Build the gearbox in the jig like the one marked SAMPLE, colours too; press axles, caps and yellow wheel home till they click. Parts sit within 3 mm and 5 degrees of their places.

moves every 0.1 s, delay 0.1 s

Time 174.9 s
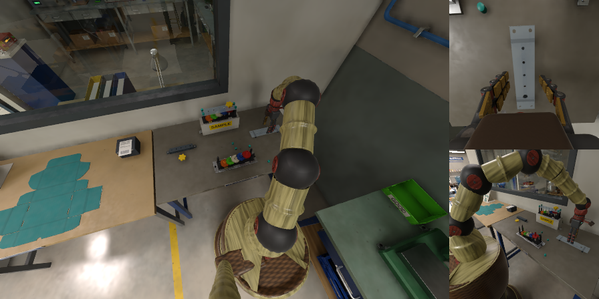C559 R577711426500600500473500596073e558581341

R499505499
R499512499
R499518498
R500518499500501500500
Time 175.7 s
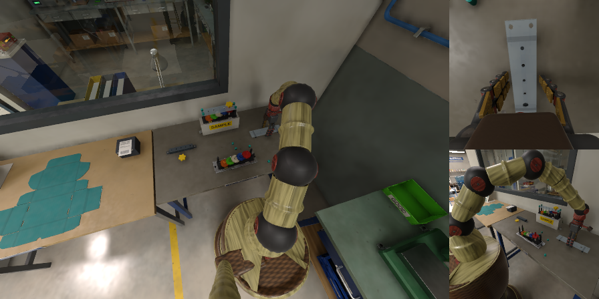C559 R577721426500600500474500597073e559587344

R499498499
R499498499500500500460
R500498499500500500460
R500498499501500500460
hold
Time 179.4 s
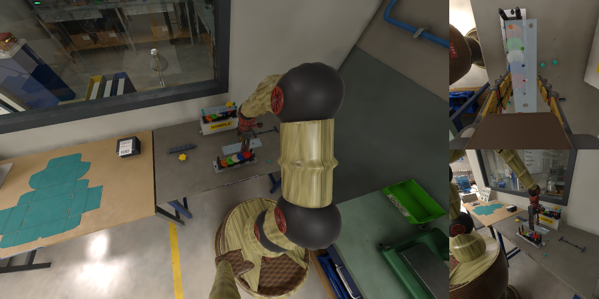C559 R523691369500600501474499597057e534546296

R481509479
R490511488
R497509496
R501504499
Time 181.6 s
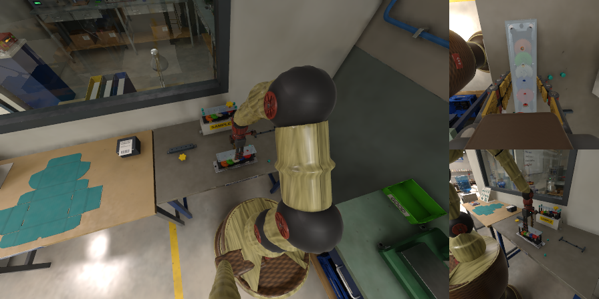C559 R518697364500600500474500597057e531547297

R501502499
R501503499
R501504499
R501504499
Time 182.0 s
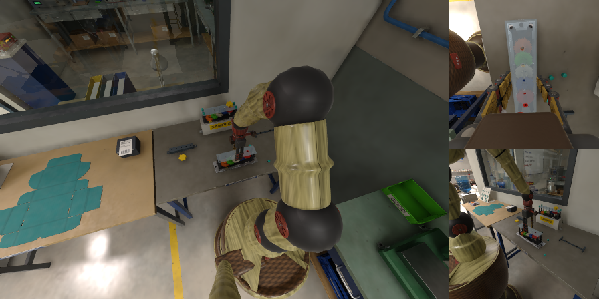C559 R518700364500600500474500597057e531548299

R500504500
R500505500
R501505499
R501504499
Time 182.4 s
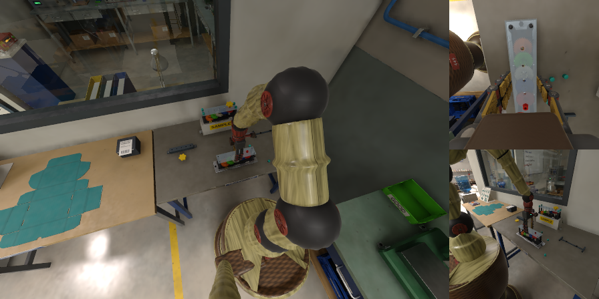C559 R518702364500600500474500597057e531550301

R501503499
R501502499
R501502499
R501502499
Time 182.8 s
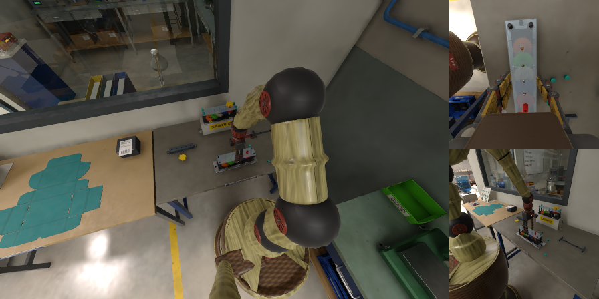C559 R518704364500600500474500597057e531550302

R501502499
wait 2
R501501499
R501500499500500500513
hold
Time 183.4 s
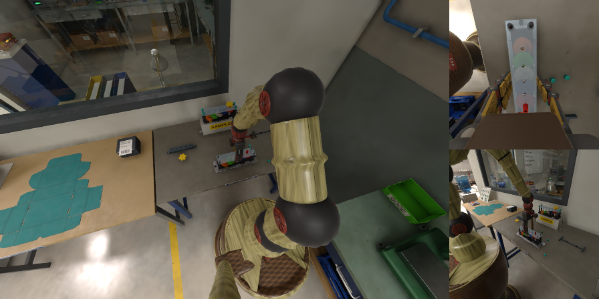C559 R518704364500600500474500597057e530550302

hold
hold
hold
hold
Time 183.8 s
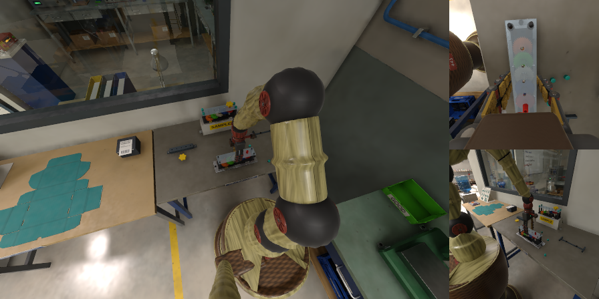C559 R518704364500600500474500597069e531551302

hold
hold
R501497499
R501490500
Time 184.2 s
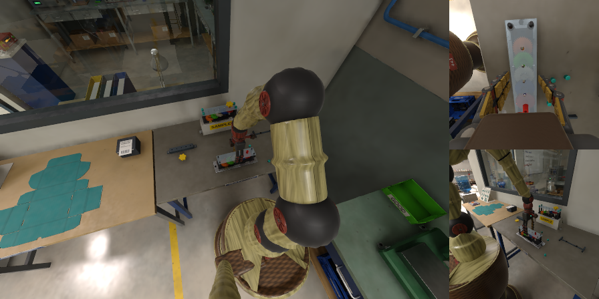C559 R518704364500600500474500597070e531550302

R503480502500500500460
R508469507
R513462513
R518460519
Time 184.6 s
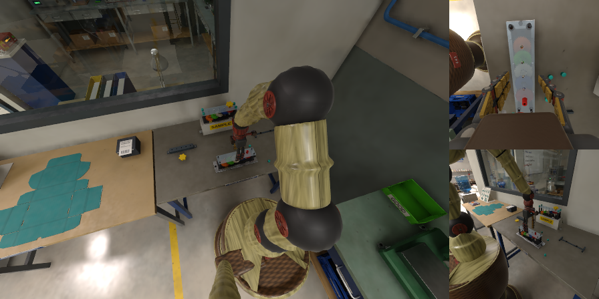C559 R520695366500600501474499597070e533546296

R522462524
R526467529
R528474531
R528486532
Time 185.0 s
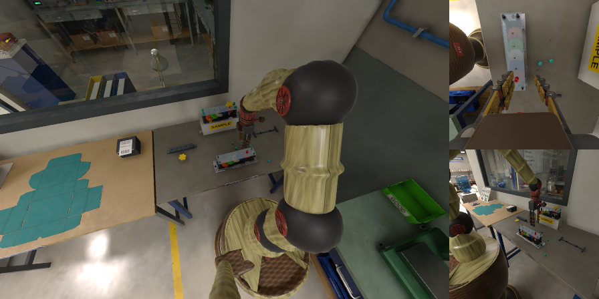C559 R530680377499600500474499597041e537544296

R527500530
R524517526
R520531521
R514541515
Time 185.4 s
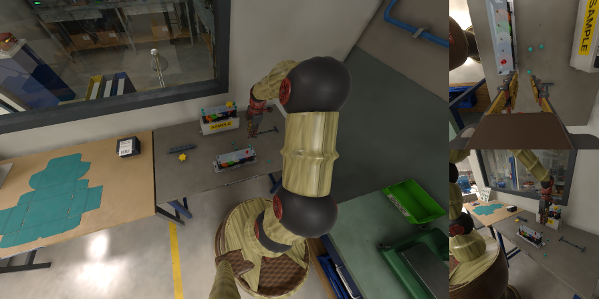C559 R540683390499600499474500597030e540550308

R509546510
R506546506
R503544503
R501537500
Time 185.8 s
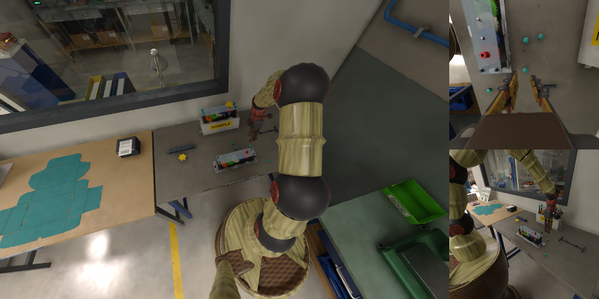C559 R545702394500600499474501597030e542560320

R500529499
R500518499
R500510499
R499505498
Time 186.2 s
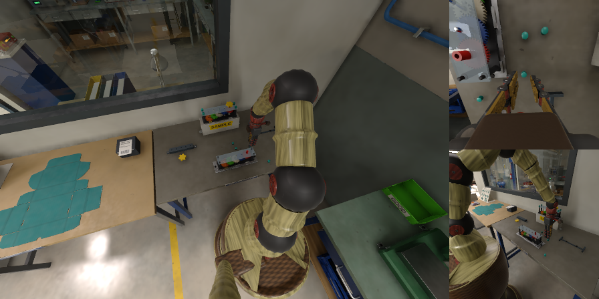C559 R545714394500600500474500597030e542565325

hold
hold
R500499499
hold
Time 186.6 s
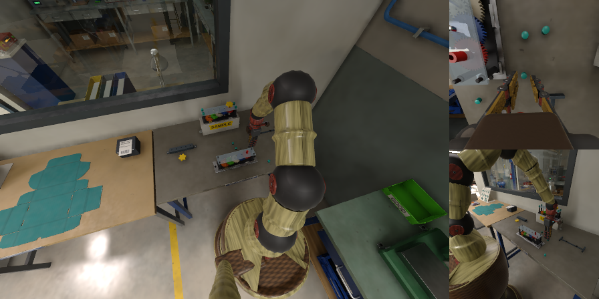C559 R545715394500600500474500597030e542565325

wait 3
R499498498
R499497498
hold
hold
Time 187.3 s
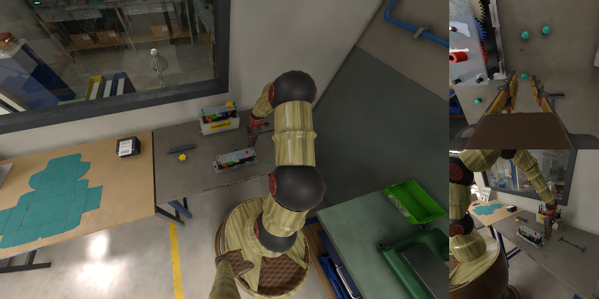C559 R545715394500600500474500597030e542565325

hold
R499508499
R499517499
R499517498
